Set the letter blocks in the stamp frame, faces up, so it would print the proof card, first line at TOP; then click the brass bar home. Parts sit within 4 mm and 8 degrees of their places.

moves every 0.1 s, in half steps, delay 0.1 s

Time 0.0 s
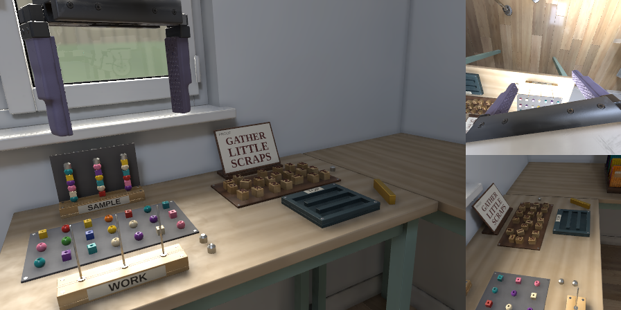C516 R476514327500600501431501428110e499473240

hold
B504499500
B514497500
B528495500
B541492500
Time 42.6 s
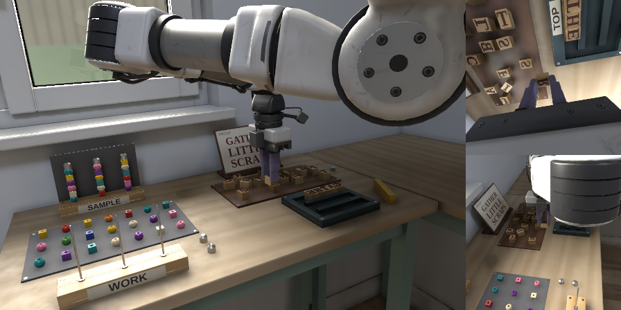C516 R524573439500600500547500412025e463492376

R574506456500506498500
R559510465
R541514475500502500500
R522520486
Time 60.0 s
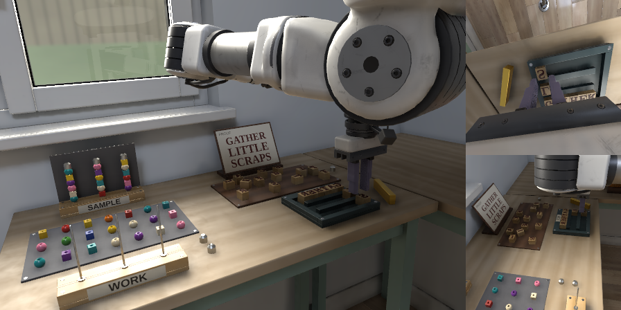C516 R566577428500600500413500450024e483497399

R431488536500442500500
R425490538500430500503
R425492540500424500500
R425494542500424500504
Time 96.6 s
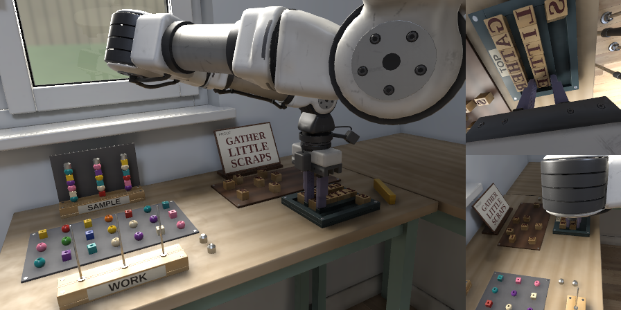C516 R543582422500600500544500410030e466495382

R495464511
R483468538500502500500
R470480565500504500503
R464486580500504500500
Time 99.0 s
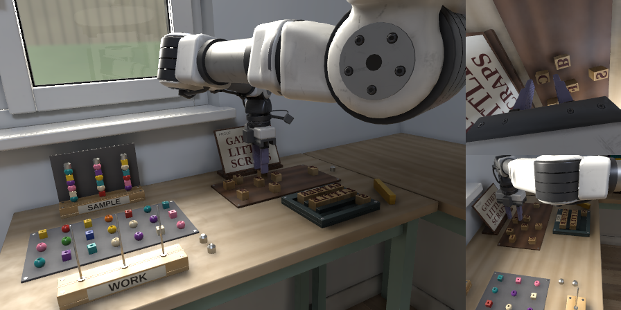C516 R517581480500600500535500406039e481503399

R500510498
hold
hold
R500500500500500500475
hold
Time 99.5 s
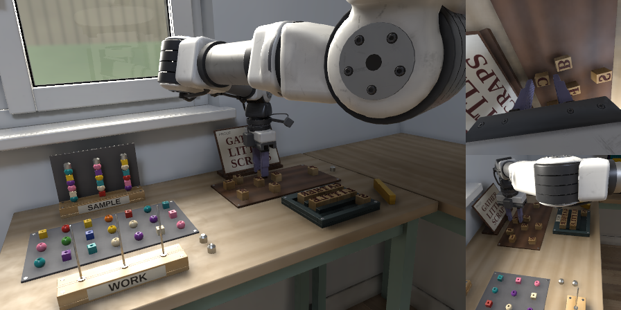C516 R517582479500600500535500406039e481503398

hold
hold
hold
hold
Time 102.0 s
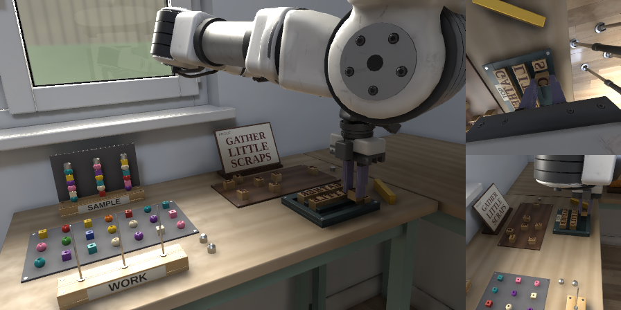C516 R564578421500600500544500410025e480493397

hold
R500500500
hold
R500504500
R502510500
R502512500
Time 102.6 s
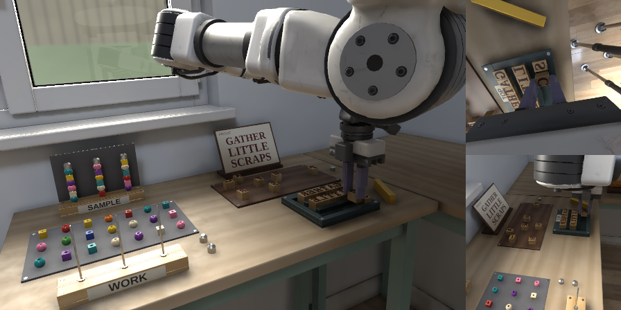C516 R564578421500600500544500410025e480494397

R502512502
R502512502
R502512500
R502510500
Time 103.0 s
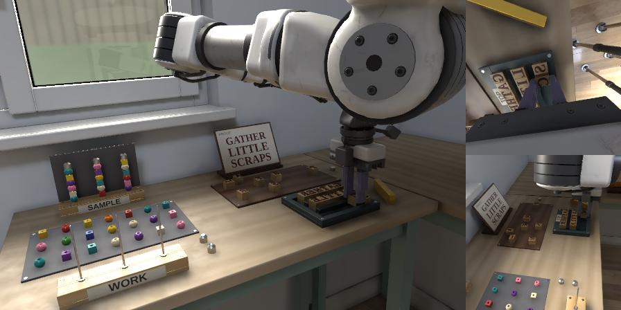C516 R564581422500600500544500410025e481495398

R504506500
hold
R502502500
hold
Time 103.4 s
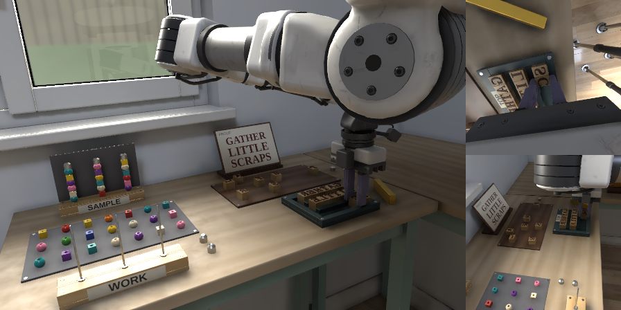C516 R565582422500600500544500410025e481496398

hold
R500502500500500500510
R500502500500500500505
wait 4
R500490500
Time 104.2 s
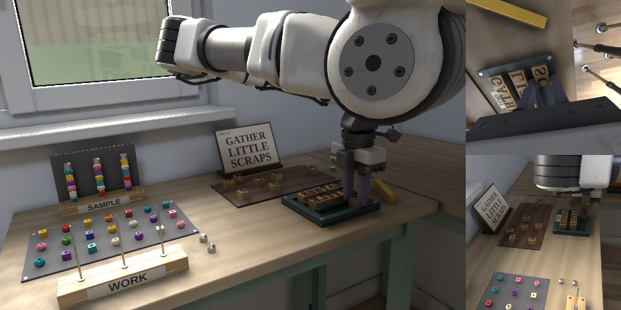C516 R565582422500600500544500410030e481496398

R500472500
R485464506
R456470515500498500500
R427480526500496500503
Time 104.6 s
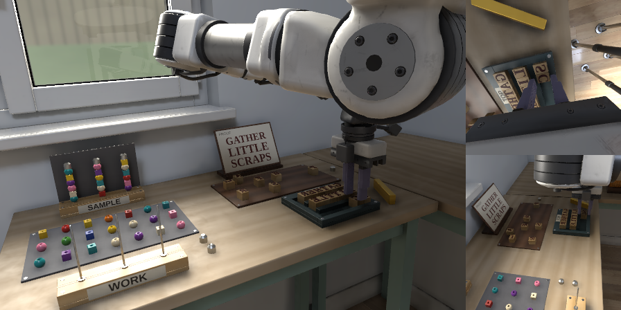C516 R563577422500600500544500410030e478492395

R410486530500496500500
R403490533500496500506
R402492533500496500500
R402496533500496500500
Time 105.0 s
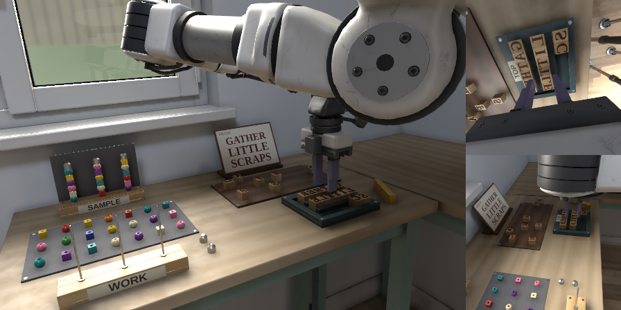C516 R544574429500600500547500412036e468490383

R402500533500496500500
R402502533500496500500
R402506533500496502500
R405510533500496502503
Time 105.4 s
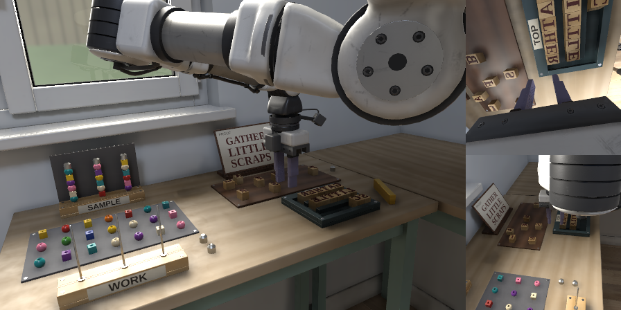C516 R523574436501600500549500413036e461490373

R410514532500496500500
R420516527
R439514521500498500500
R462510514
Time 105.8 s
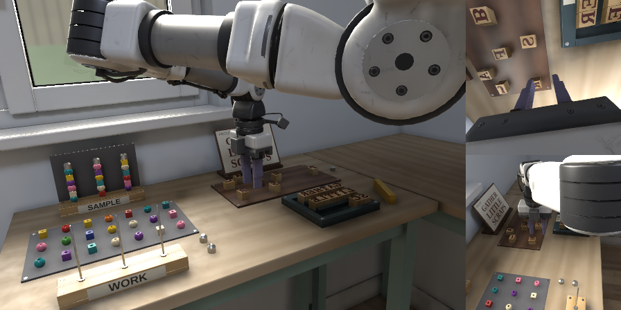C516 R505577442501600500551500414038e458492368

hold
hold
R500500500
hold
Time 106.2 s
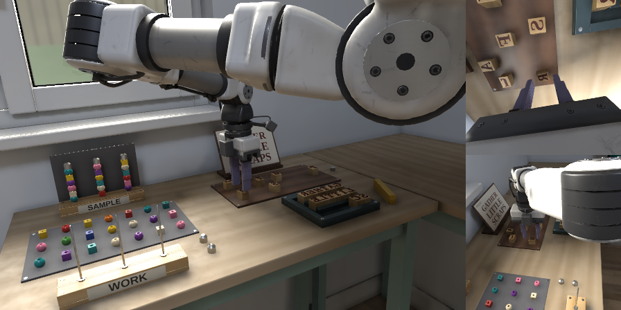C516 R502578443500600500551500414039e458493368

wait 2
R502510500
R502520500
R500524500
R500520500
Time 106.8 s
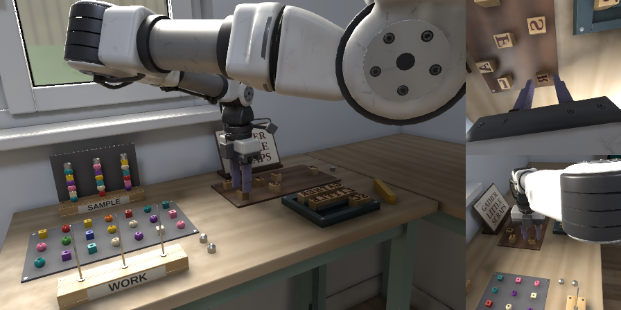C516 R502580443500600500551500414039e458495368

R500512500
hold
hold
R500500500500500500475
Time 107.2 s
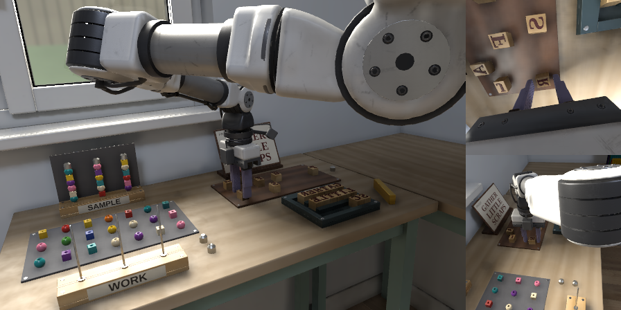C516 R502582443500600500551500414039e458495369

hold
hold
hold
hold
hold
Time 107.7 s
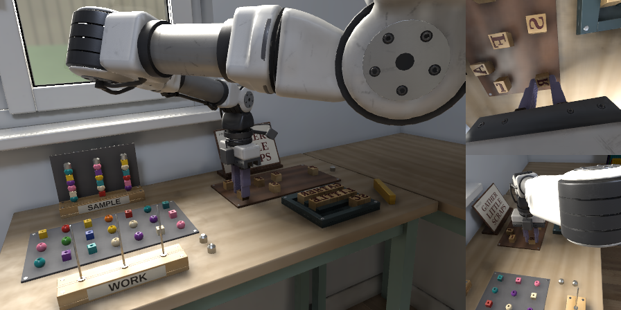C516 R502582443500600500551500414025e458495369

R500496500
R500476500
R504456496
R532456486500502500500
R566468473
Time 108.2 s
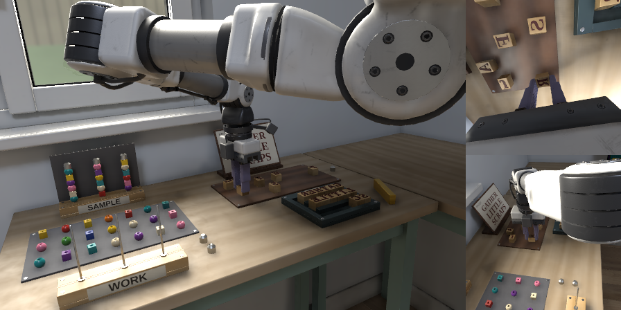C516 R503577443500600500551500414025e458491368

R591480462500504500500
R599486459500504500500
R604492458500504500500
R604496458498504500500
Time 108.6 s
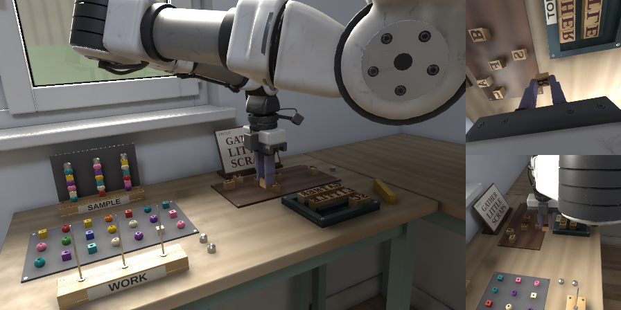C516 R522573435500600501549500413025e462488373

R604500456498506500500
R604502456500506500500e532510552
R602504458e540512557
R599508459500504500500e543510559
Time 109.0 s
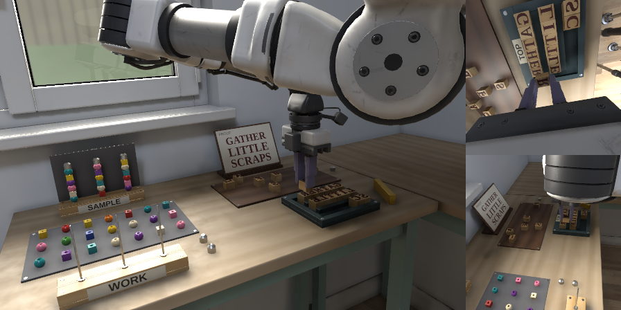C516 R543573426500600500546500411025e469489384

R583512465e544510553
R559514475e532508538
R530518487
R511522495
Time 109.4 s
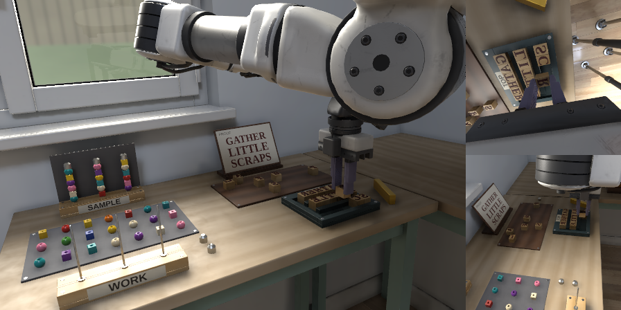C516 R559575419500600500544500410025e477491393

R500516500
R500506502500502498500
hold
R500500500500500500500
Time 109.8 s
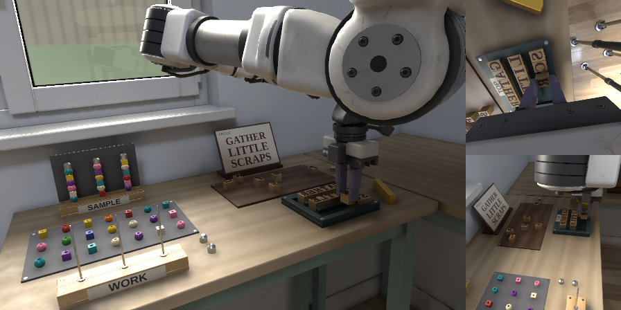C516 R559578419500600500544500410025e476492393

hold
hold
hold
R500504500
R502510500
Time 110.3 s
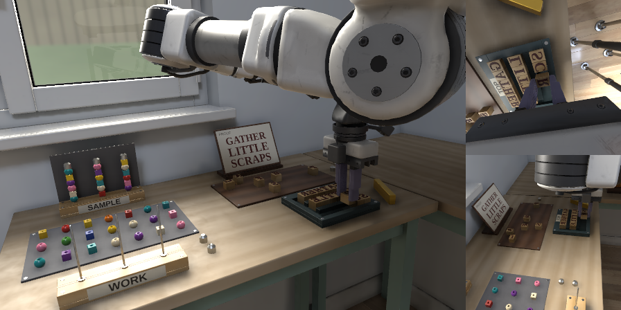C516 R559578419500600500544500410025e477492394

R504512502
R504512502
R502512502
R502512500
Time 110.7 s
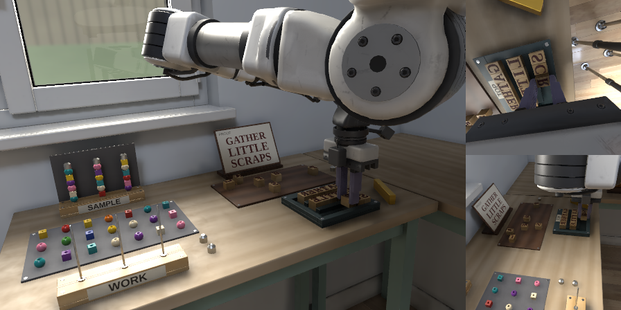C516 R560580419500600500544500410025e477494395

R502510500
R504506502
hold
hold
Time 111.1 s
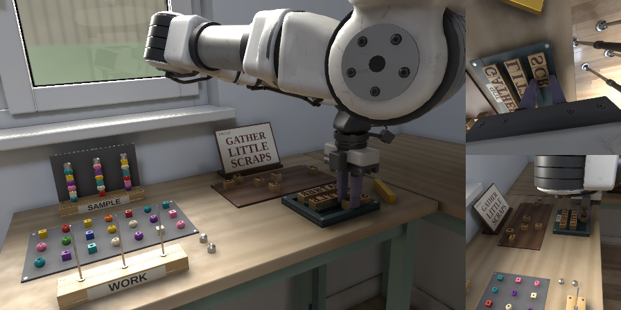C516 R560582420500600500544500410025e478495395

hold
R500500500500500500510
R500500500500500500505
hold
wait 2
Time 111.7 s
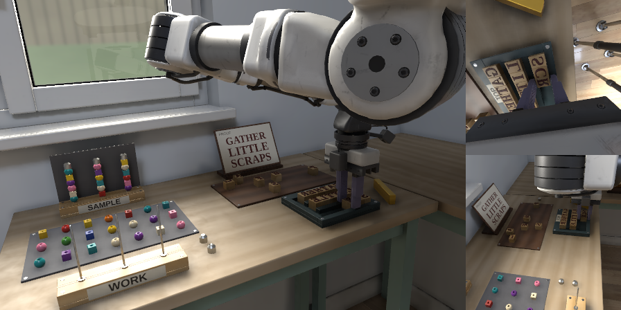C516 R560582420500600500544500410030e478495395

hold
R500492500
R500472500
R487462509
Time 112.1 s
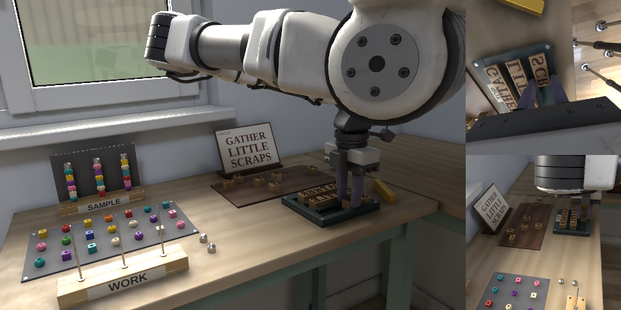C516 R560580420500600500544500410030e478493395

R462470532
R440484551500500500503
R426488564
R420488567500500500505
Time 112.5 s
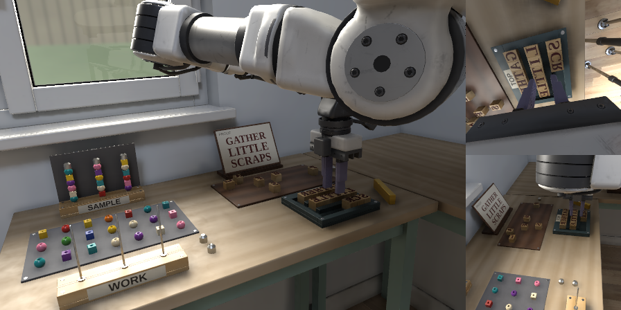C516 R550575429500600500544500410030e472490389

R418490567
R417496569500500500507
R417500569
R417500569
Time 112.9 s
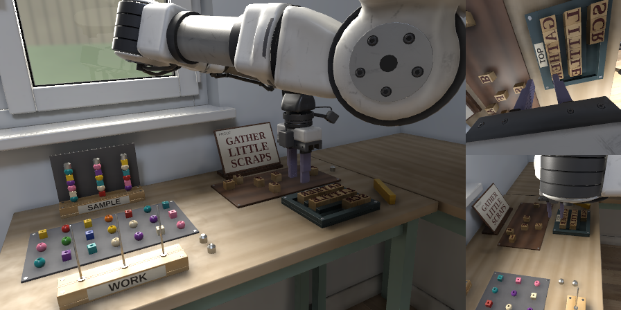C516 R530574445500600500544500410037e468491384

R418500567
R417504569
R417508569
R422512567
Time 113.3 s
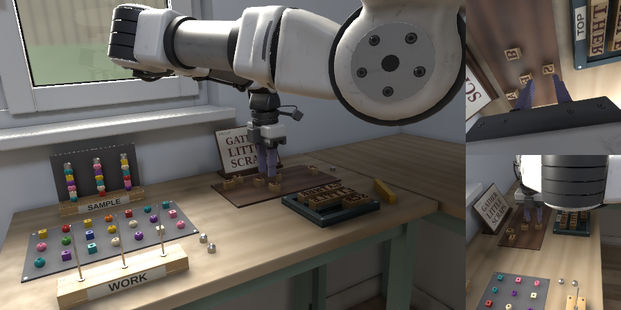C516 R515574458501600500544500410037e467494383

R424514564
R433516557
R449514542
R471510527
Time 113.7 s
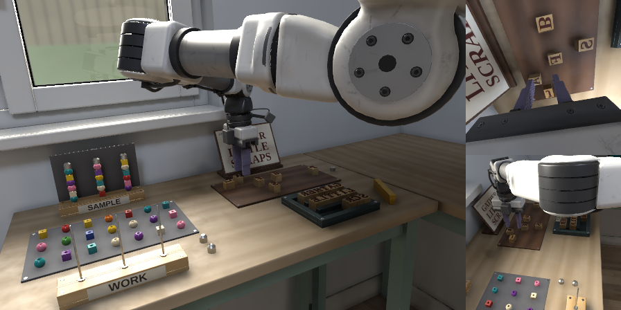C516 R501577469501600500544500410037e469498387

R488504513
hold
hold
hold
R500510500
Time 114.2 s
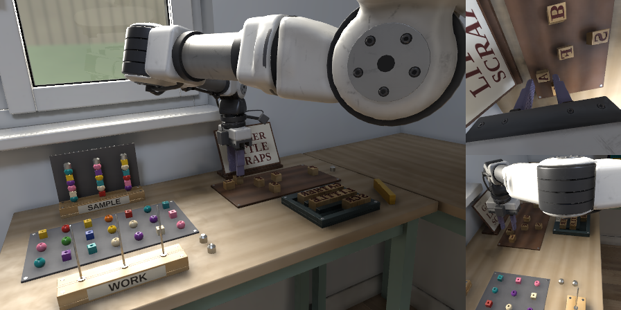C516 R499578471500600500544500410037e470499387

R500520500498498500500
R500524498
R502520498500500500500
R502512500
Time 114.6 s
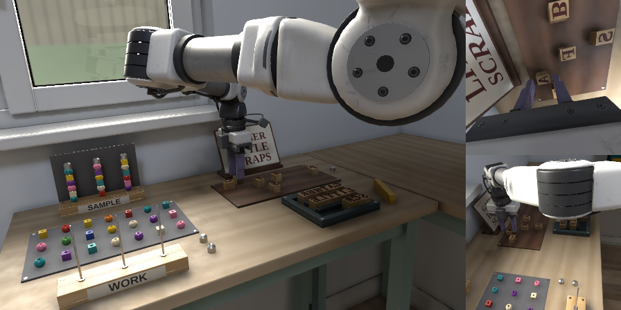C516 R499581471500600500545500410037e470501388

hold
R500500500
R500500500500500500477
hold
hold
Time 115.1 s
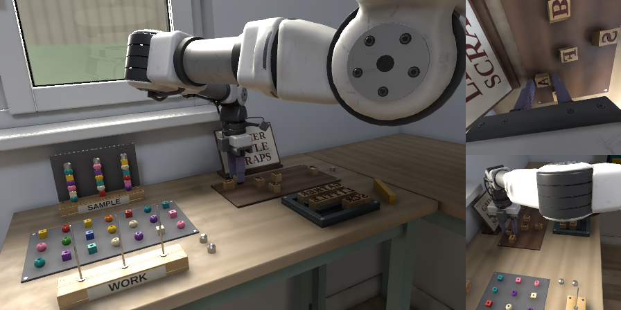C516 R499582471500600500544500410036e470501388

hold
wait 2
R500496500
R500476500
R504456496
